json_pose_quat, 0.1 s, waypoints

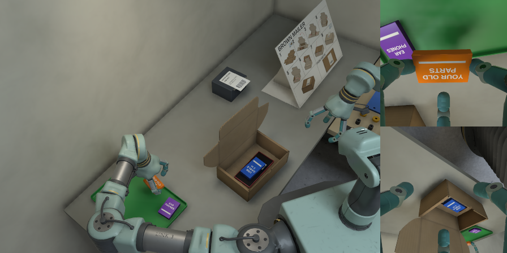R 433 -206 189, 5 34 -94, -65 72 22, 88, tips 0 -52 147, 45 26 147, -45 26 146. L 487 392 88, 6 -18 -98, 63 77 -10, 63, tips 0 44 146, 39 -25 147, -24 -14 144. Base. Camera -225 387 1208, 62 -12 -77, -28 -96 -8
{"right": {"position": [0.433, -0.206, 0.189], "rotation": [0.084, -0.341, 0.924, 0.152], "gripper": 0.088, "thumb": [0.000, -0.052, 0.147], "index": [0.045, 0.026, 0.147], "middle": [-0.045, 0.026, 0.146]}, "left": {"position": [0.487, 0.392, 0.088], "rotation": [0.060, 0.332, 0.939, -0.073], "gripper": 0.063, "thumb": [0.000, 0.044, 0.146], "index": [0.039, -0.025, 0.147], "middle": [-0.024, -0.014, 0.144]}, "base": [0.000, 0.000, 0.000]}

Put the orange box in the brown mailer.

{"right": {"position": [0.433, -0.207, 0.189], "gripper": 0.089, "index": [0.045, 0.026, 0.146], "middle": [-0.045, 0.027, 0.146]}, "left": {"position": [0.460, 0.364, 0.106], "gripper": 0.048, "thumb": [0.000, 0.032, 0.144], "index": [0.030, -0.008, 0.144], "middle": [-0.024, -0.014, 0.143]}}
